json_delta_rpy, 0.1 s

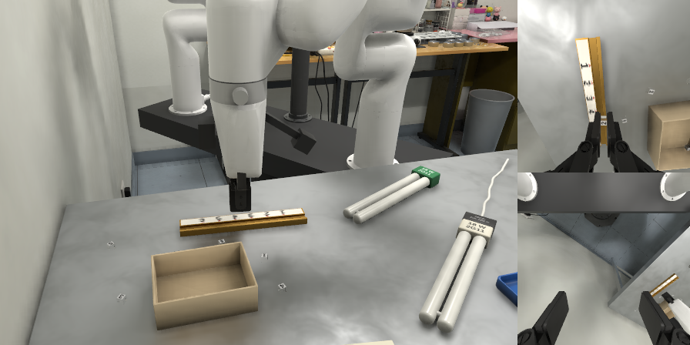R 319 23 1135, 0 0 -100, 0 100 0, 89. L 551 330 886, 1 0 -100, 71 70 0, 8. Camera 959 695 1207, -69 -56 -46, -63 78 0

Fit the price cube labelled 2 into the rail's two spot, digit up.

{"left": {"position": {"x": -12.0, "y": 8.0, "z": -3.2}, "rotation": {"roll": -0.1, "pitch": -0.1, "yaw": 1.6}, "grip": 0.00}}
